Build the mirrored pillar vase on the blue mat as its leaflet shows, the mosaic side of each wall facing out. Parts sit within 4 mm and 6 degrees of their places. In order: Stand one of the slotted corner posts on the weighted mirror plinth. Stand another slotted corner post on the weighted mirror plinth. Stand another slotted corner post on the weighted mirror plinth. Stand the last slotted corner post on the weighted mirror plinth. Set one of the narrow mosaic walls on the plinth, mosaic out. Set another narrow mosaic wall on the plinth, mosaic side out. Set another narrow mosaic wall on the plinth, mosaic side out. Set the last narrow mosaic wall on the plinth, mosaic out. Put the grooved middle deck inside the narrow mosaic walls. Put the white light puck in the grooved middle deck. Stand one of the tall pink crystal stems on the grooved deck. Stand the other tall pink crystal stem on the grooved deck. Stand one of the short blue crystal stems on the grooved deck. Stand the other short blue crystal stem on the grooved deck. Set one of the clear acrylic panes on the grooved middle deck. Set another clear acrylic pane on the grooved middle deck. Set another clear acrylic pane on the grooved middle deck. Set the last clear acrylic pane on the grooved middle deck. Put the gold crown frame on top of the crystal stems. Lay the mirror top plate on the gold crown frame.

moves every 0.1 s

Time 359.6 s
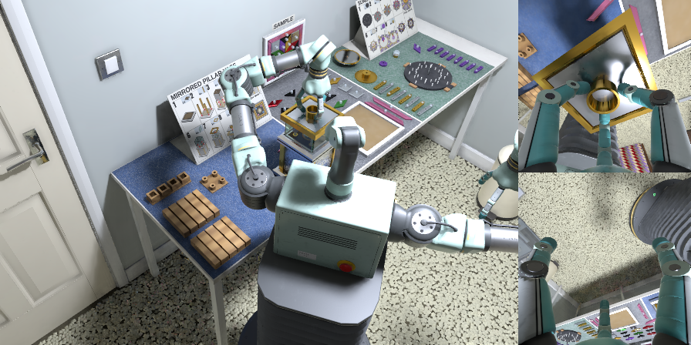C546 R680765478500600500404500529142t500418647i571541647m429541647e694733414 L549756569500600500569500572048t500531646i529484646m472484646e483715551

Lt500509501i508495500m492496500
Lt500508501i506497500m494496500
hold
hold
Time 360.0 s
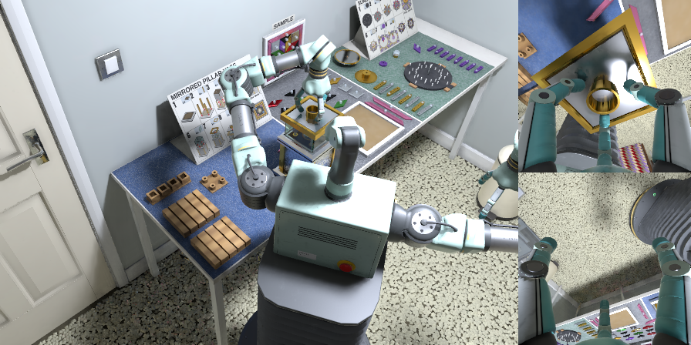C546 R680765478500600500404500529142t500418647i571541647m429541647e694733414 L549756569500600500569500572065t500540647i535480647m465480646e483716551

L499493499t500501500
L499482499
L496467496
L492454490
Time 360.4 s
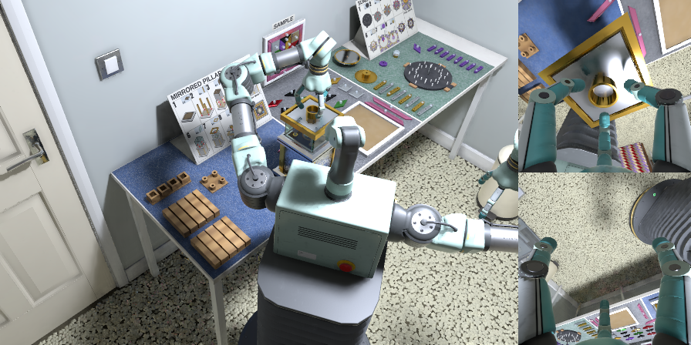C546 R680765478500600500404500529142t500418647i571541647m429541647e694733414 L548750569500600500569500572066t500541647i536480647m465480646e484713550

L482454478501500500500e489473489
L470466463
L460482451
L454493443
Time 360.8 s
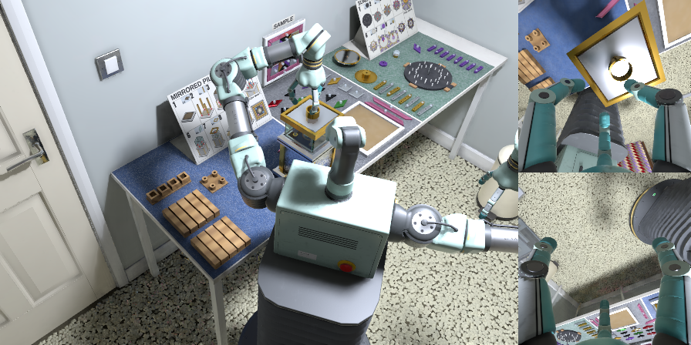C546 R680765478500600500404500529142t500418647i571541647m429541647e694733414 L541740559500600501569499572066t500541647i536480647m465480646e477706546

L452498441
L452500442
L457500447
L465500456
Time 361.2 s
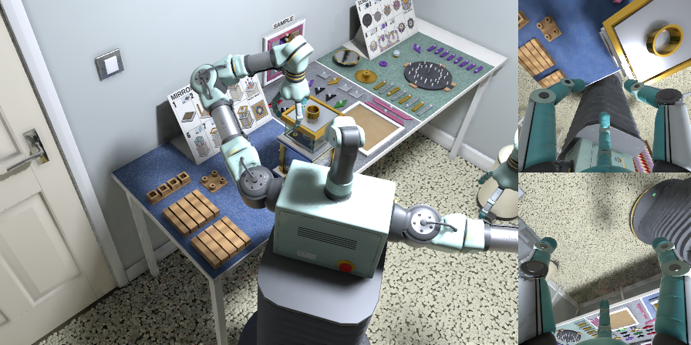C546 R680765478500600500404500529142t500418647i571541647m429541647e694733414 L527740542500600501569499572066t500541647i536480647m465480646e464709542

L475500469
L485500481
L492500491
L496500496500500500500
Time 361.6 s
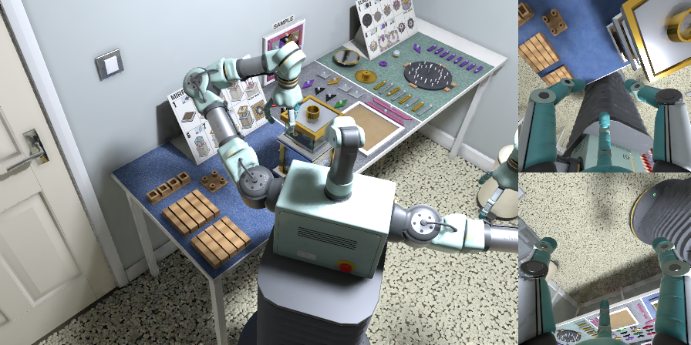C546 R680765478500600500404500529142t500418647i571541647m429541647e694733414 L522741536500600501569499572066t500541647i536480647m465480646e458710540

hold
hold
hold
L499499499
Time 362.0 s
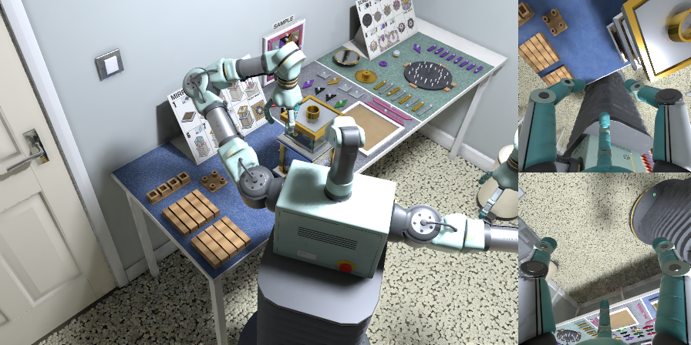C546 R680765478500600500404500529142t500418647i571541647m429541647e694733414 L522741536500600501569499572066t500541647i536480647m465480646e458710540

hold
hold
hold
hold
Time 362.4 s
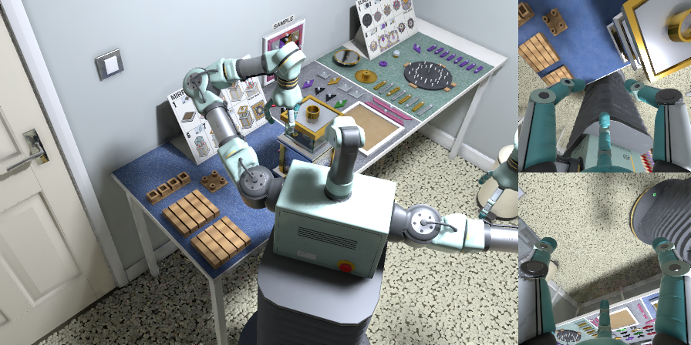C546 R680765478500600500404500529142t500418647i571541647m429541647e694733414 L522741536500600501569499572066t500541647i536480647m465480646e458710540

hold
hold
hold
hold
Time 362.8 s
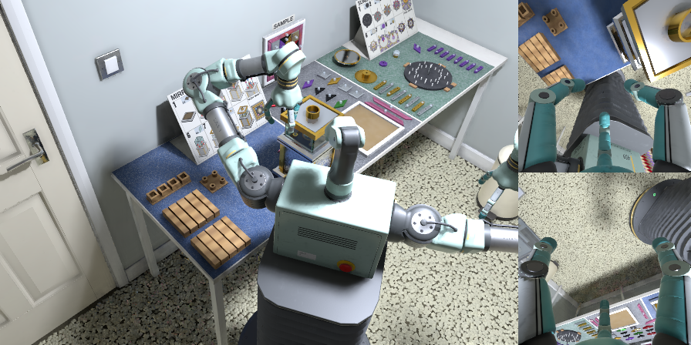C546 R680765478500600500404500529142t500418647i571541647m429541647e694733414 L522741536500600501569499572066t500541647i536480647m465480646e458710540

done
